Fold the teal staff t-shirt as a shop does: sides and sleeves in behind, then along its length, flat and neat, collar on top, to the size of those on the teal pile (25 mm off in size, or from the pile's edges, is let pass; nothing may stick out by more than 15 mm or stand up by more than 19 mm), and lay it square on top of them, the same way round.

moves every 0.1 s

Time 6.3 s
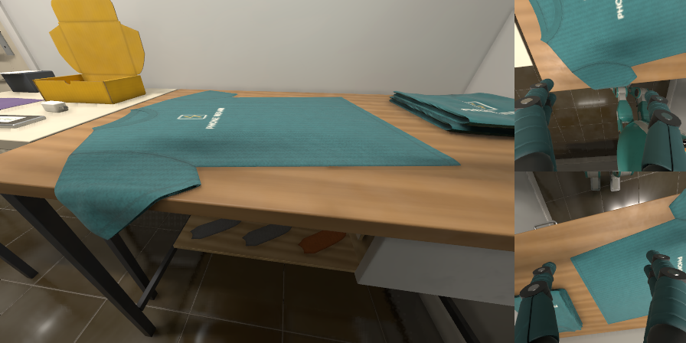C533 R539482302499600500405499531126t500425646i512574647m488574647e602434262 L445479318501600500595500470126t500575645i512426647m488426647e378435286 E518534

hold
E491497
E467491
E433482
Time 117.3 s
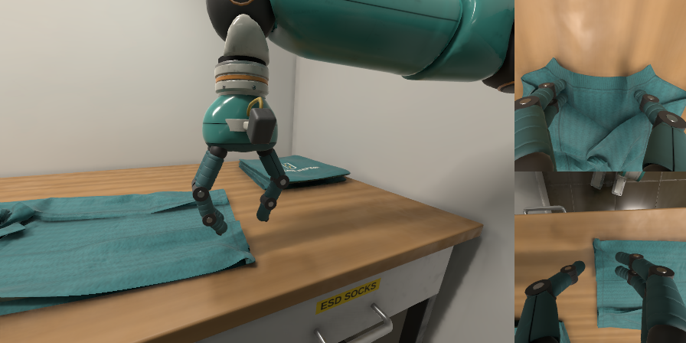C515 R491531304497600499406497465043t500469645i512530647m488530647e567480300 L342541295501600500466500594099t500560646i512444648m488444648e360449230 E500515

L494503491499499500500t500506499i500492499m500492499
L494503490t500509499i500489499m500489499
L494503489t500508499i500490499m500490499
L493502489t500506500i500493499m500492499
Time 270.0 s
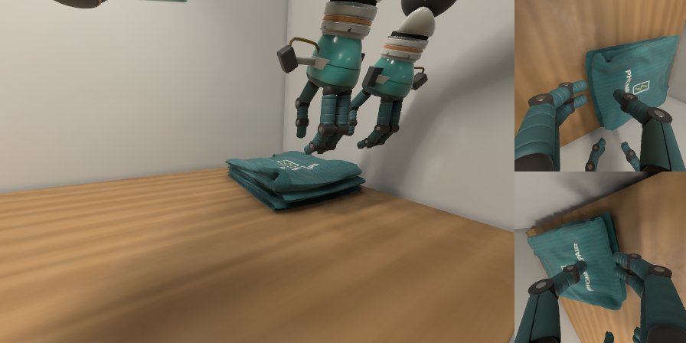C515 R553508353489591539525541412038t500472646i512527647m488527647e607435275 L520506332489591539474459588037t500528646i512473647m488473646e452461300 E500515

R499500501499504500500 L498501503498500500500
R499500501498506500500t500497500i500504500m500504500 L497501504498500499500
R499501501497508500500t500497500i500504500m500504500 L495500506498500499500
R498501502497509500500t500497500i500504500 L494500508497499499500t500501500i500499500m500499500
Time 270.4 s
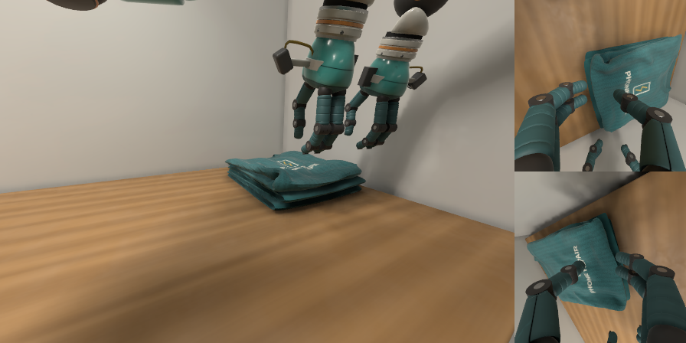C515 R553508353492592537518538409045t500468646i512531647m488531647e605434276 L519506333490592537474462589037t500528646i512473647m488473646e451461300 E500515

R498501502497510500500t500495500i500505500m500505500 L494501509497499499500
R498501502496511500500i500503500m500503500 L494502509497499499500
R498501502496512500500t500493500i500507500m500507500 L494502509496500499500t500501500i500499500m500499500
R498501503496513501500t500497500i500503500m500504500 L494501510496500499500i500499500m500499500
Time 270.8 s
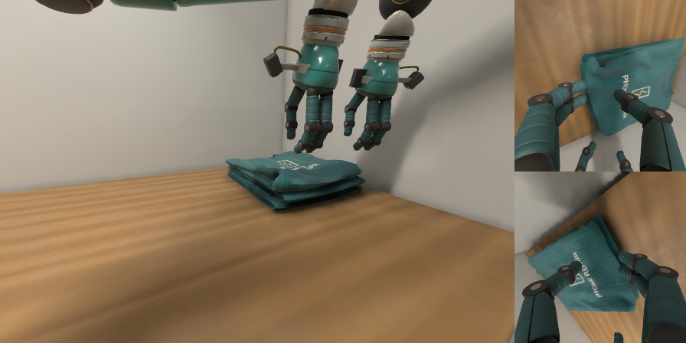C515 R552508354498594533502533406054t500463646i512535647m488535647e601434280 L516507337491594532472467590039t500529646i512472647m488472646e449462300 E500515

R498501503496513501500t500492500i500508500m500508500 L494501510496499499500
R498501502495512500500t500497500i500504500m500504500e487498508 L494501510496499499500t500501500i500499500m500499500
R498501502495512500500t500491500i500509500m500508500 L494502510497500499500
R498502502496513500500t500497500i500504500m500503500 L493502510497500499500i500499500m500499500
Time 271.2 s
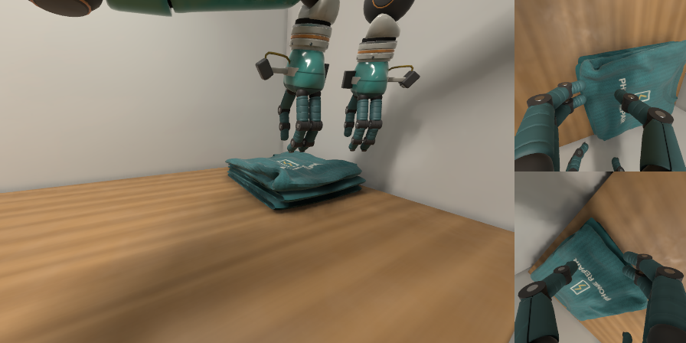C515 R551509355503596526484527405067t500457646i512542647m488542647e595433283 L513507341492596526471473592041t500530646i512471647m488471646e448462301 E500515

R498502502496513500500t500491500i500509500m500509500 L493502510496499499500
R498502502496513500500t500496500i500504500m500504500 L494502510496499498500t500501500i500499500m500499500
R498503502496512500500t500491500i500509500m500509500 L495503509496499498500
R499503502496512501500t500496500i500503500m500504500e488500507 L494503510497499499500
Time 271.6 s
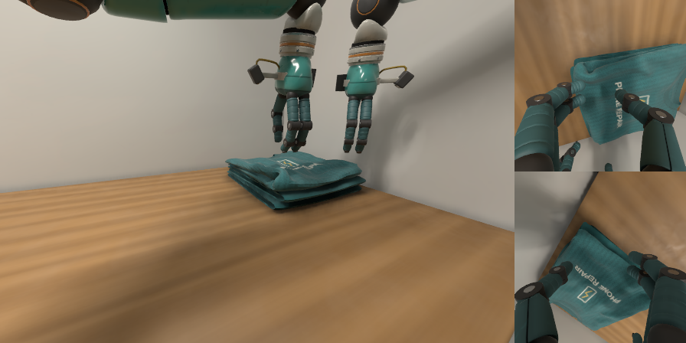C515 R551510356507598520465521409082t500450646i512549647m488549647e591434286 L511508346494598520470479593042t500530646i512471647m488471646e448463301 E500515

R498503502496513501500t500492500i500508500m500509500 L495503510497500499500
R498503503497513502500t500497500i500503500m500503500 L495503510497500498500t500501500i500499500m500499500
R499505502497512502500t500492500i500508500m500508500 L495505509496500497500
R499504502497512502500t500498500i500503500m500502500 L495504509497500497500
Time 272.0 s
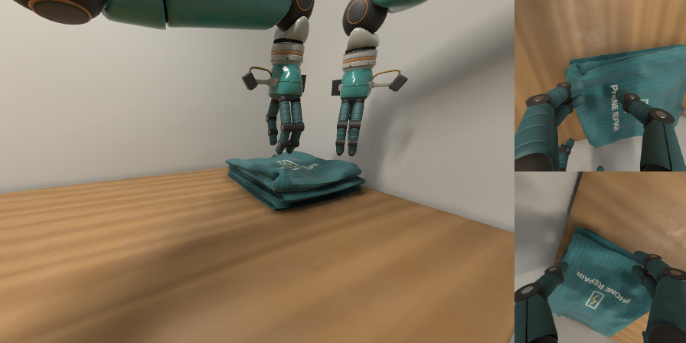C515 R550512357508599513448515416095t500443646i512555647m488555647e587435289 L508510350497599515469485594044t500531646i512470647m488470646e448464301 E500515

R499505501497512503500t500492499i500508499m500508499 L495504510497500496500
R499505501497513503500t500498499i500503499m500503499 L494505510497500496500
R499505502497513502500t500492500i500508500m500508500 L495505509497500496500
R499505502498512502500t500498500i500502500m500502500 L495505509498500496500
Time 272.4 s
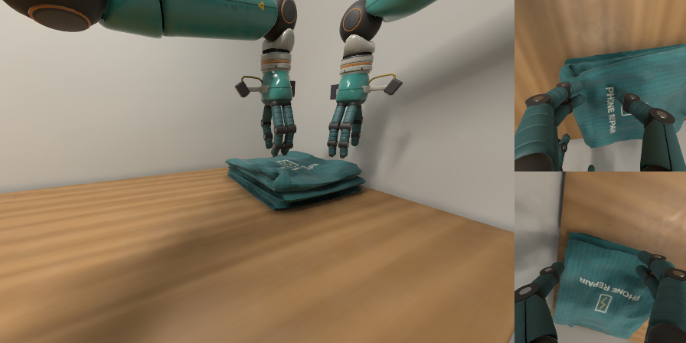C515 R549514357506600507432509427107t500437645i512562646m488562647e584438291 L506512354503599510468491594044t500531646i512470647m488470646e447465301 E500515

R500506501498511503500t500493500i500507500m500507500 L495505509498500497500
R500505501498511503500t500498500i500502500m500502500e496502503 L496505509497499497500
R500505501498511502500t500493500i500506500m500507500 L497505508497500497500
R499504501498510502500t500498500i500502500m500502500 L497505507498500497500
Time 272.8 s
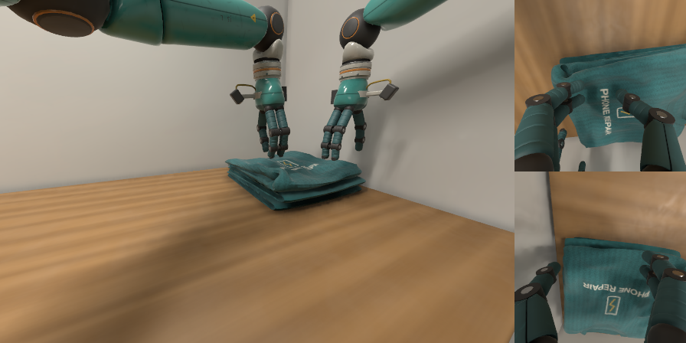C515 R549516357503600503420504440119t500432646i512568647m488568647e583439292 L504515357508600506468497595044t500531646i512470647m488470646e448467301 E500515

R499505501498508502500t500495500i500505500m500505500 L497504506498500497500
R499504501498507502500i500503500m500502500 L498503506i500499500m500499500
R500503501498506501500t500496500i500504500m500504500 L498502505499500498500
R500502501499505501500 L498502504
